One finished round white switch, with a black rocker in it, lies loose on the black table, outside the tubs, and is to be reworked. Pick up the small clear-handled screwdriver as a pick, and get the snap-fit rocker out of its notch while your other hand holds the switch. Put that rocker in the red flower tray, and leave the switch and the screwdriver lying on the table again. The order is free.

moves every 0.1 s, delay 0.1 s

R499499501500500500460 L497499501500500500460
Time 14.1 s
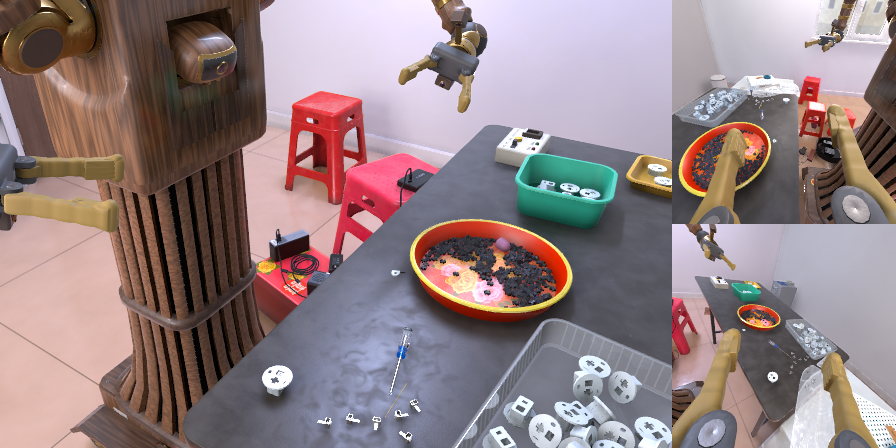C531 R447569371594522525527496404100e398485383 L544578479454519413413469539100e526518571

R502501501500502502460 L496499490502500498460
R508503501500506504460 L492499470505500495460
R513505501501509506473 L489498452508500492460
R516506500501510507500 L487499443509499491467
R516506501501510507500 L486499442509499491500
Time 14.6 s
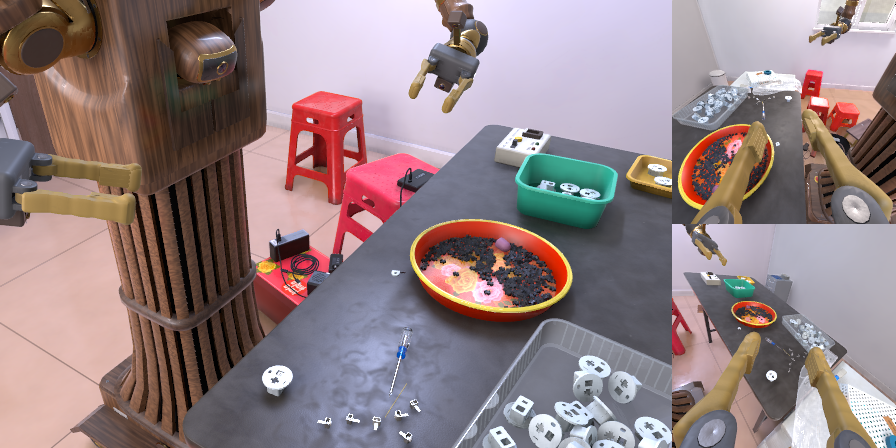C531 R450570371595527519520498402058e400484384 L541578468456527415411472537039e528515565

R516505502500510507500 L486499442509499491500
R516505501500511507500 L486499442509499491500
R516506501501511507500 L486499442509499490500
R516506501501511507500 L486499442509499490500
R516505501501510507500e530498514 L486499442509499490500
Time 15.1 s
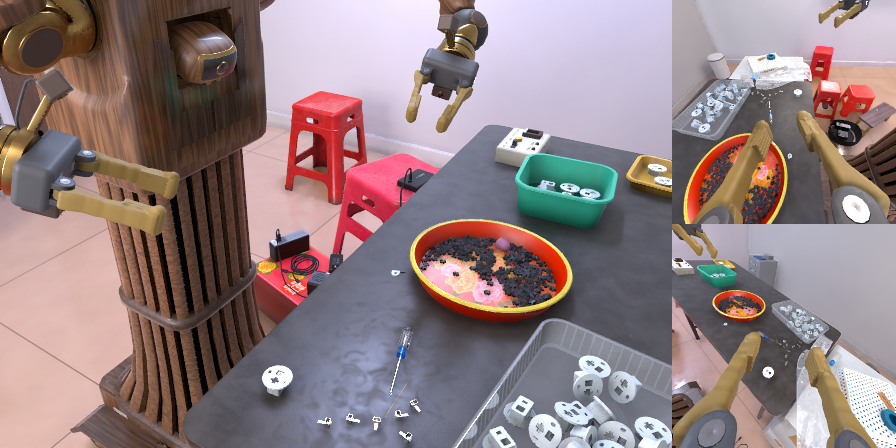C531 R459573371593536504504500400058e406480390 L536578442461544419408480534032e528507545

R516505501500510507500 L486498441509499491500
R516506501501510508500 L486498441509499491500
R516506501501511508500 L486498442509499491500
R515506501501511507500 L486498442508499490500
R515505501500511507500 L486498442508499490500
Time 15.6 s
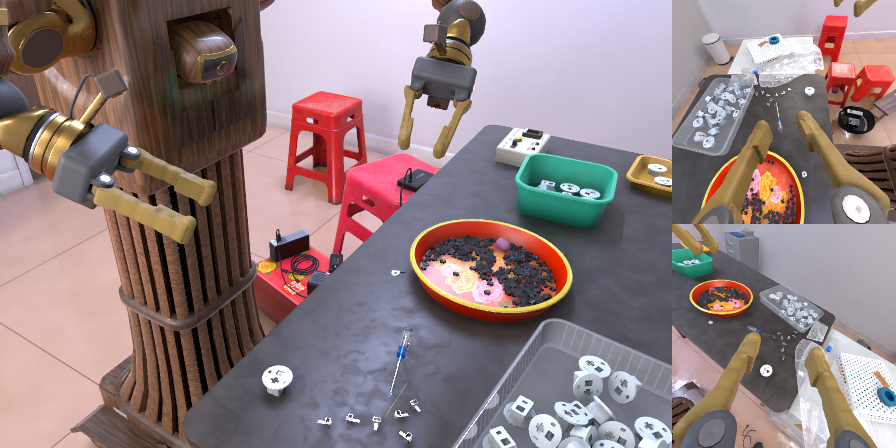C531 R467576371588547491488502401058e415477398 L530578417468559426406488531032e521500519

R515506501500510507500 L486498442508499490500
R516505501501510507500 L486498442509499491500
R516506502501510507500 L486497443509499491500
R512504502501508505500 L488497455507499492500
R506502501500505503500 L491497474
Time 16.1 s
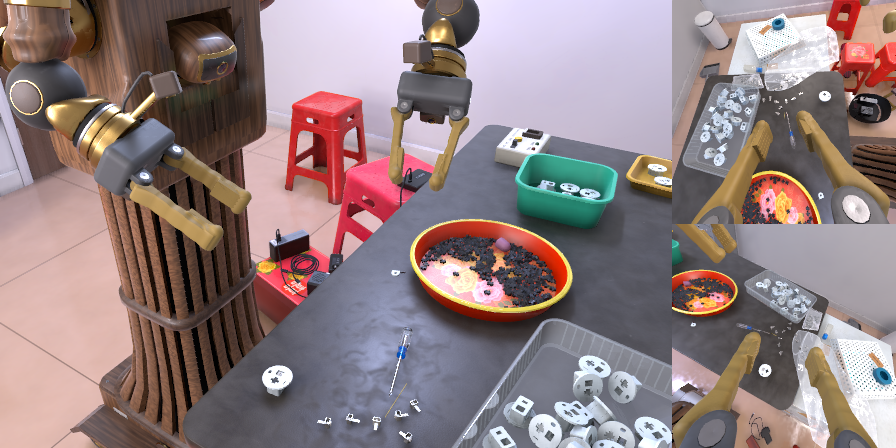C531 R474578371580556478473501404058e424475408 L525578391478573435405497530032e504500491

hold
R499499501
hold
hold
hold
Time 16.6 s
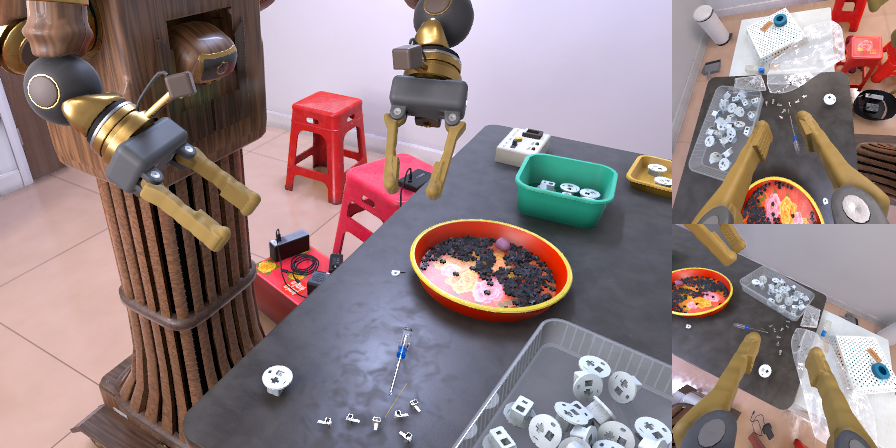C531 R475579371578557475470500405058e427475411 L523578387480575436404500529032e498502484

hold
R497499501 L498498503
hold
hold
hold
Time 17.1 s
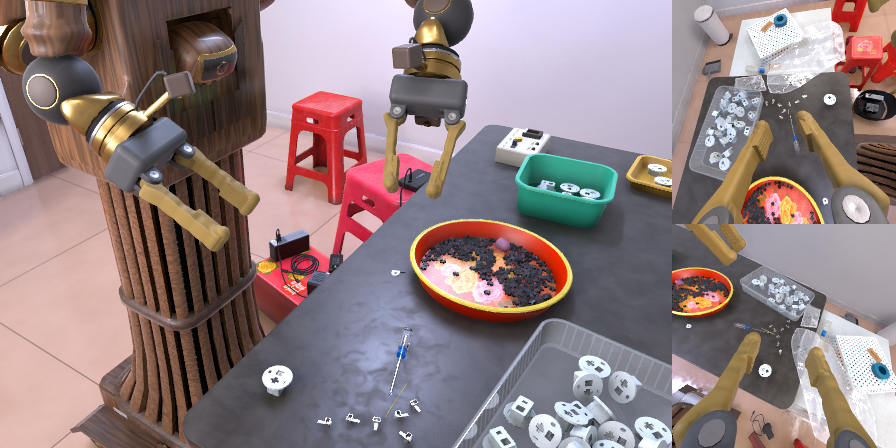C531 R475579371578557476470500405058e427475411 L523578387480574436404500529032e498502484

R498499500
hold
L498500503
R498503501e509510497 L498503503e510523495
R498509501e509516497 L499508502e510529495
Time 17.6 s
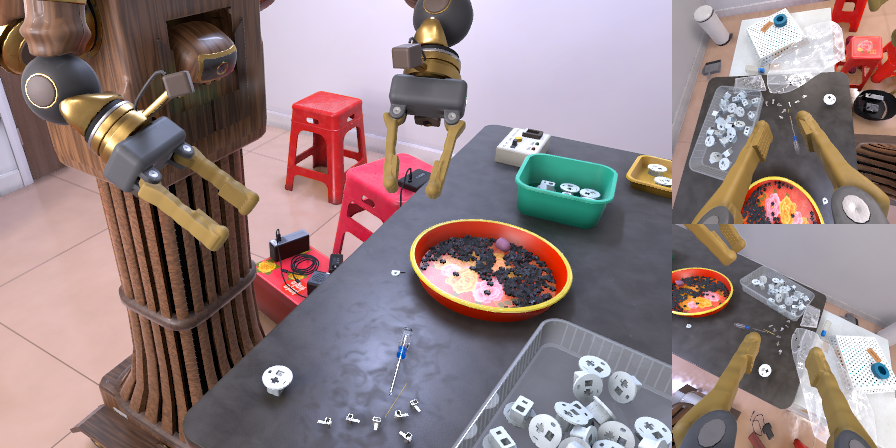C531 R475579371578557476470500405058e427475411 L523578387480574436404500529032e498502484

R498517501e509523497 L499516502e509537494
R499523501e509529496 L499522502e507542493
R498529500e511535494 L498528502e507546492
R499531501e512537493 L498531502e507548492
R498531501e511536493 L499531502e507547492
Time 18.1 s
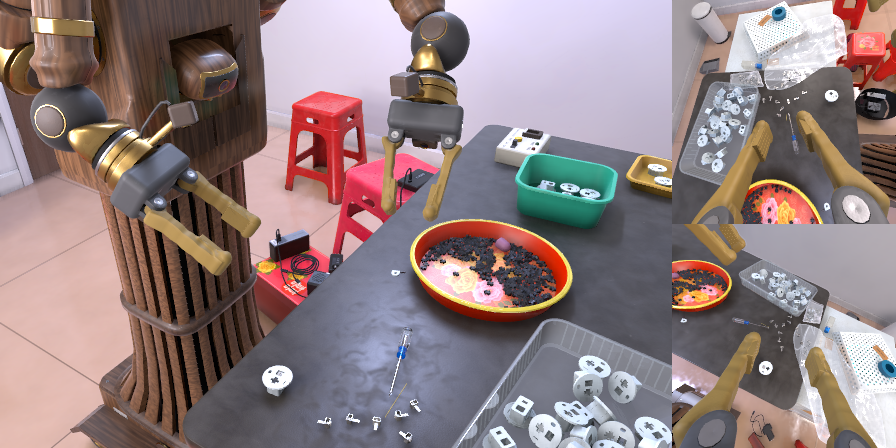C531 R475588371578557476470500405058e428483411 L523587387480574436404500529032e499510485

R499527501e508533495 L499526502e506545492
R498525501e507531497 L499524502e505543493
R498524501e506531497 L498524502e505543493
R498525501e507531497 L498525502e505544493
R498525500e507532497 L498525502e505544493
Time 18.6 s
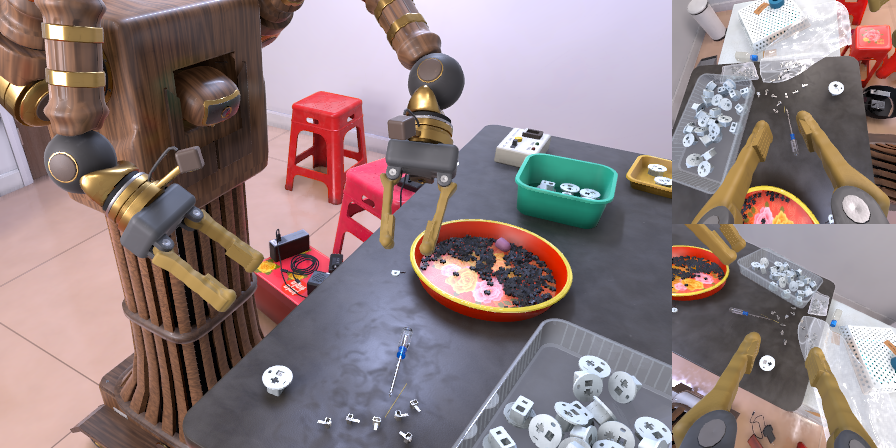C531 R475600371578557476470500405058e429495410 L523599387480574436404500529032e500522485

R499526500e508533496 L499526502e505544493
R499526500e508532496 L499525502e505544493
R499526501e507532496 L499525502e505543493
R498525501e506531497 L498524502e505543493
R498524501e506531498 L498525502e505543493
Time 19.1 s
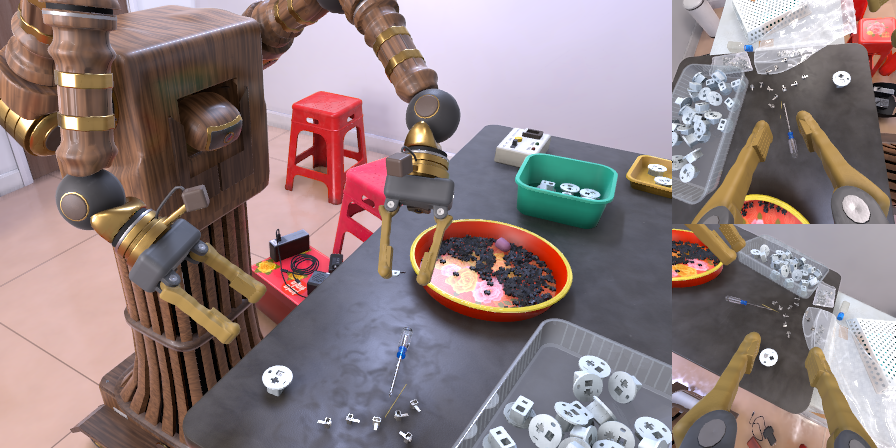C531 R475612371578557476470500405058e429506410 L523610387480574436404500529032e500533485

R498524501e506531498 L498524502e505543493
R499521501e504529500 L499521502e504541494
R499516501e502523501 L499515502e504536494
Re503516500
hold
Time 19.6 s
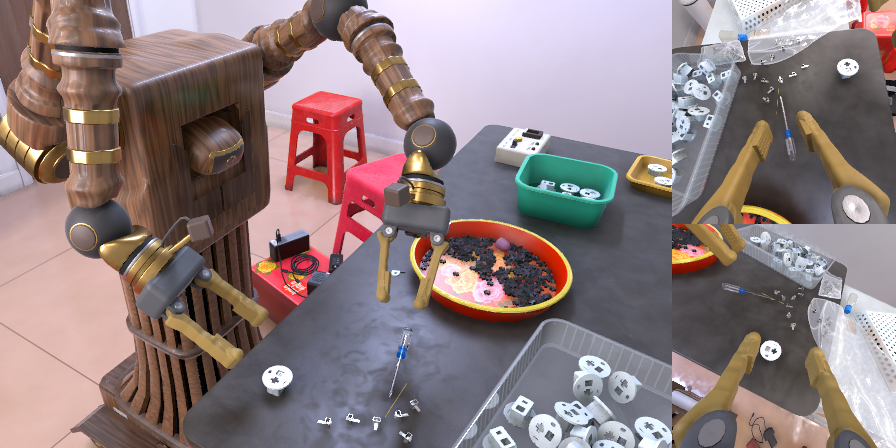C531 R475621371578557476470500405058e428517411 L523620387480574436404500529032e499544485

R498500500
hold
hold
hold
L500515502
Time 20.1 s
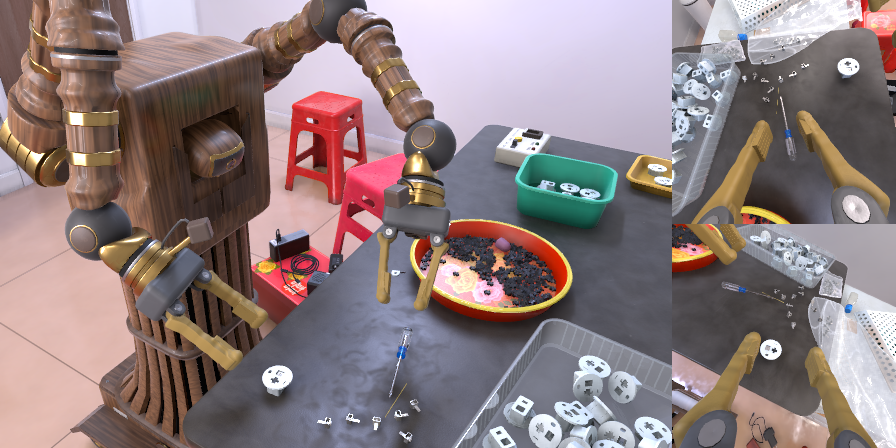C531 R475621371578557476470500405058e427518411 L523620387480574436404500529032e499545485

L502530502
L504541502500501500500
L504539502
L502531502
L500524503
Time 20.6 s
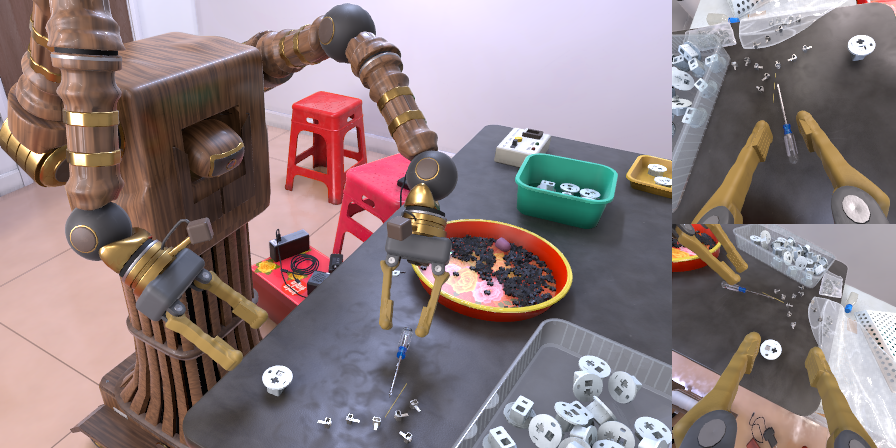C531 R475621371578557476470500405058e427518411 L525633387479575437405500530032e503553483

L499518502
L499515503499500500500
L499513502
L499512503
L498508502
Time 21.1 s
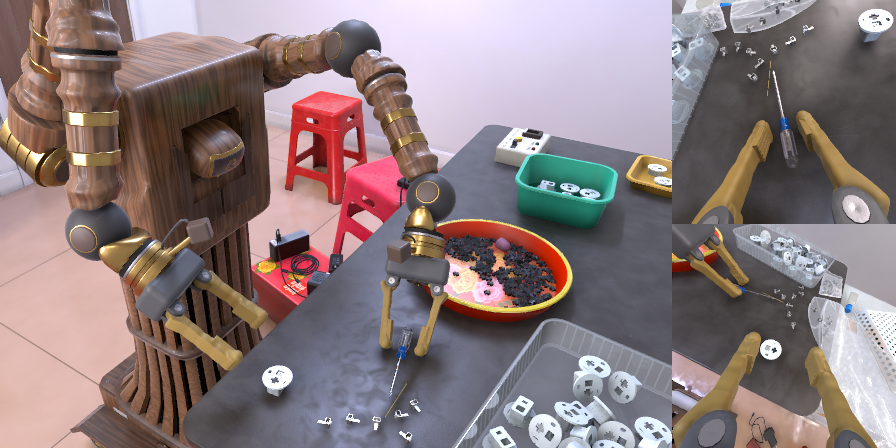C531 R475621371578557476470500405058e427518411 L525640387479574436405500531032e505559482

hold
hold
L498505502501500500490
L498502502501500500490
L498501502501500500490
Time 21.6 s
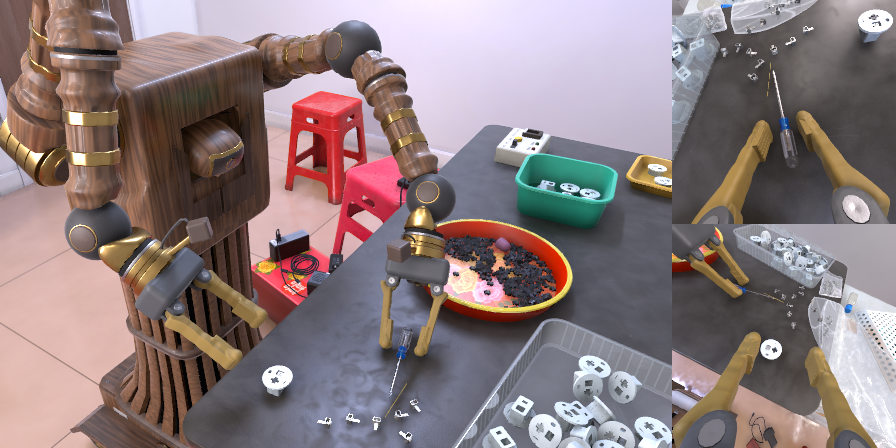C531 R475621371579557476470500405058e427518411 L525640387479574436405500531032e506559482

L498501502501500500490
L498501502500500500490
L497500502500500500491
L497500502500500500493
L498500502500500500493
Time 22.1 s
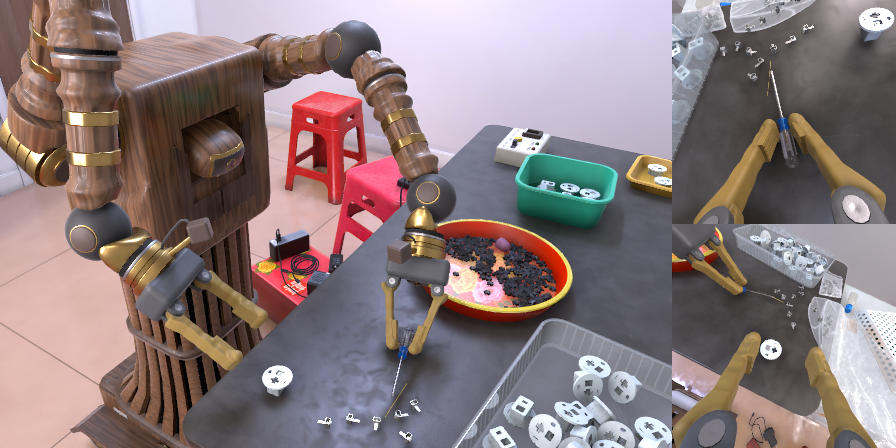C531 R475621371578557476470500405058e427518411 L525641387479574436405500531014e505559482

L498500502500500500493
hold
hold
R505511503500505500500
R510523505500509501500
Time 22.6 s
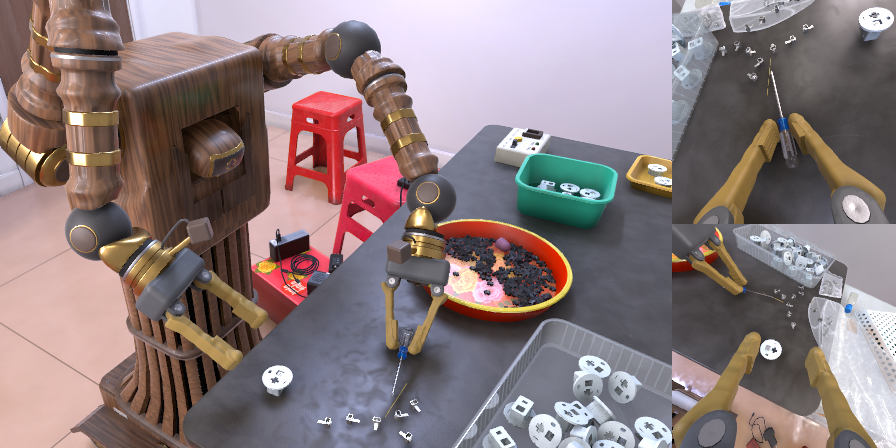C531 R475621371578557475470500405058e427518411 L525641387479574436405500531013e505559482

R514531508500513501500
R513531507499513501500
R511526504499510500500
R509521501
R508516499
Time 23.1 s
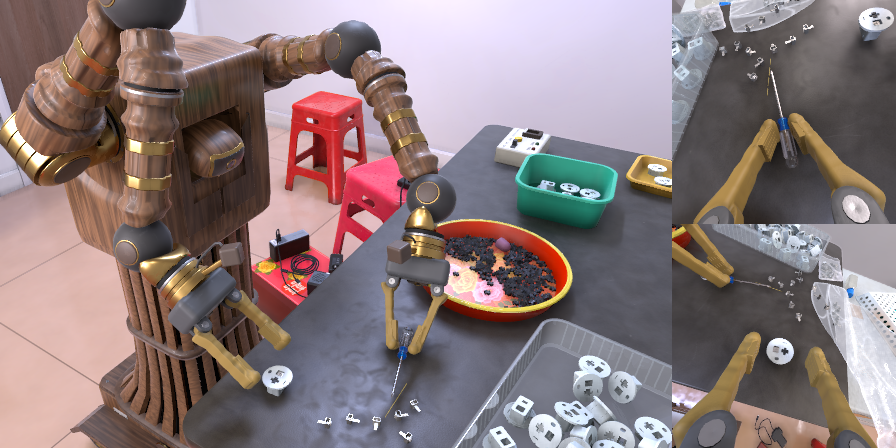C531 R481633373573558463455499411058e443527415 L525641387479574436405500531013e505559482

R508513497
R508512497
R507511496
R504508498
hold
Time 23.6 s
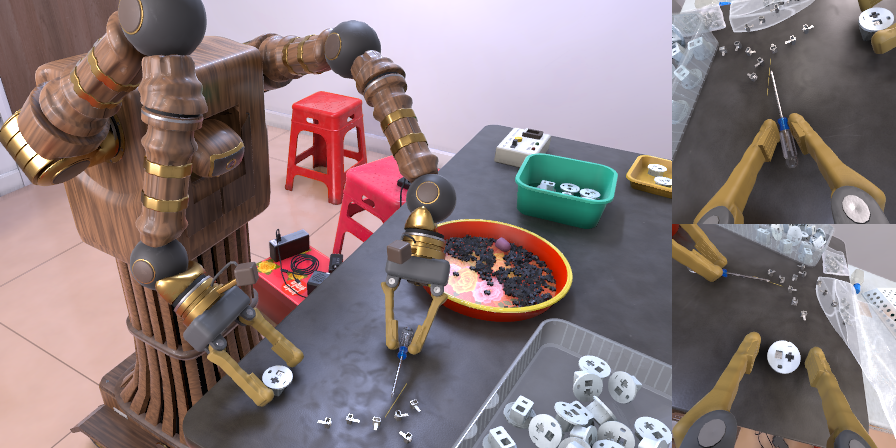C531 R485639372573557462454499411058e448533413 L525641387479574436405500531013e505559482

hold
R499500501500500500460
R499500501501500500460
R499500501501500500460
R499499500500500500460
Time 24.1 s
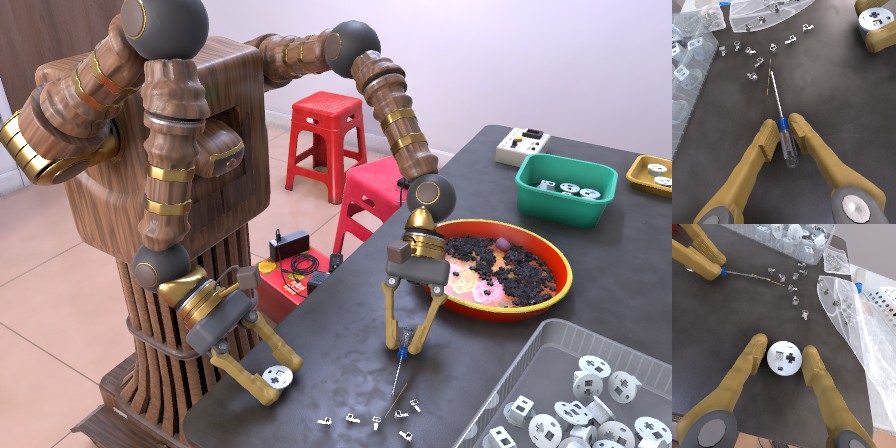C531 R485640372573558462454500411035e449534412 L525641387479574436405500531013e505559482

R499499500500500500490
R499499500500500500490
R498500501500500500490
hold
hold
hold
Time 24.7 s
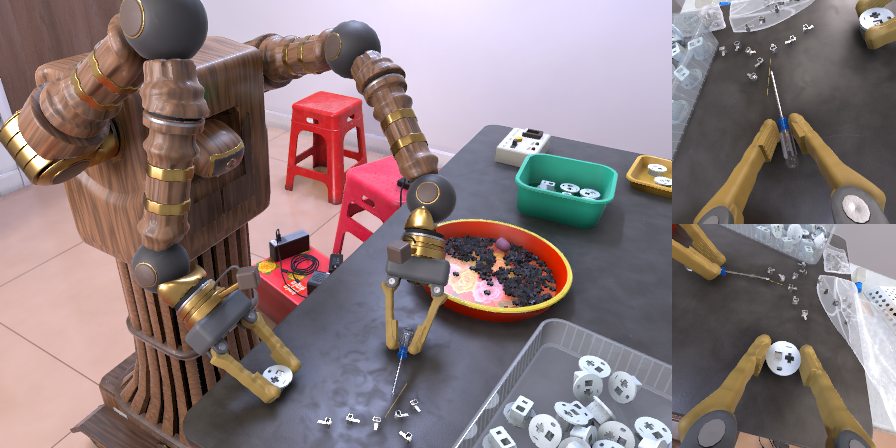C531 R485640372572558462454500411034e449534412 L525641387479574436405500531013e505559482

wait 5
Le510521501
Le516524505
Le518526507
Le516526506
Le515527505
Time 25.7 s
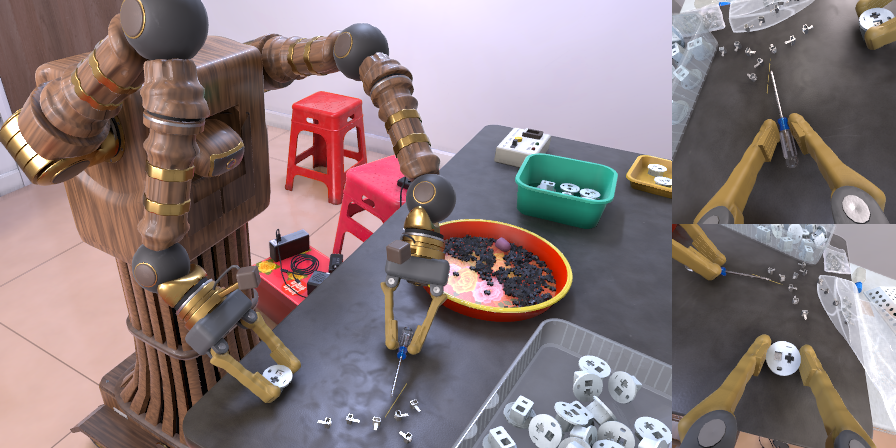C531 R485640372572558462454500411034e449534412 L525641387479574436405500531013e509561485

Le514528505
L498500502e513529504
Le512530503
R499496501 L498495502
R500493501 L498488502
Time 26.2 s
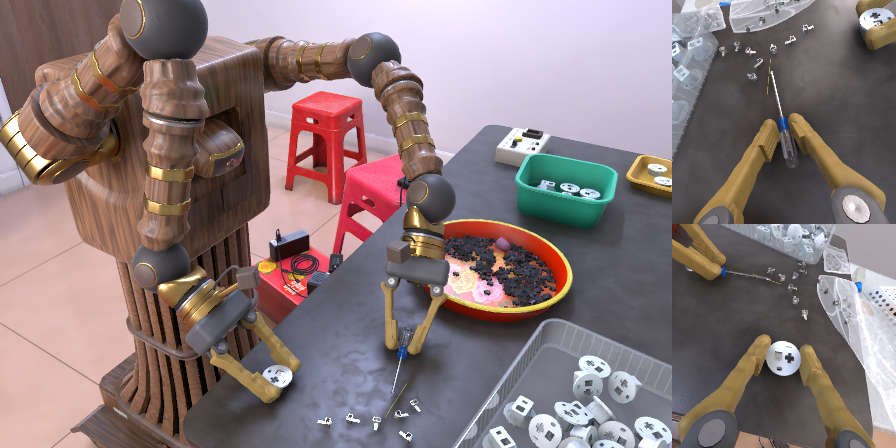C531 R485640372572558462454500411034e449534412 L525641387479574436405500531013e515565489

R500491502500494500500 L497481502
R501493504500487500500 L496477502
R501496504500481500500 L495478503
R501498505500478500500 L494479503
R501498506500477499500 L494481505e501503500
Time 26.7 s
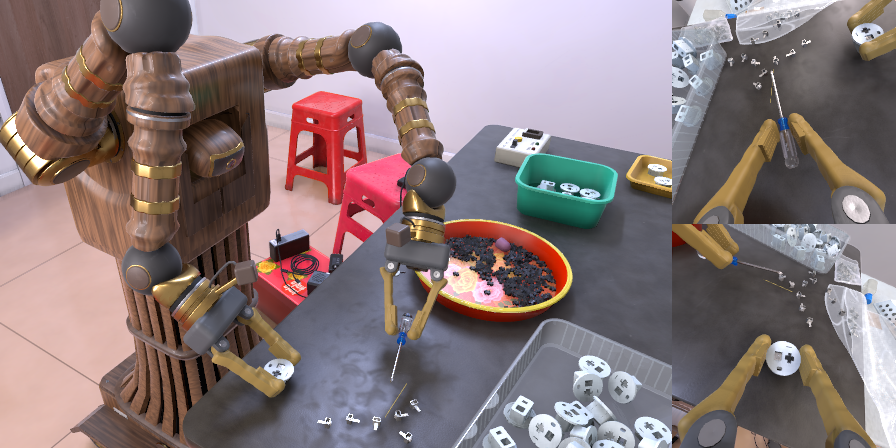C531 R486637373577558474468500405034e445532409 L524633387479574436405500531013e515562491

R500499507500477499500 L493481505
R500500507500477500500e496510479 L490485507501501499500
R500500507500477500500e498511483 L488488509503501499500
R500499507500477500500 L484492511505501498500
R500499507500477500500 L483494513506501498500
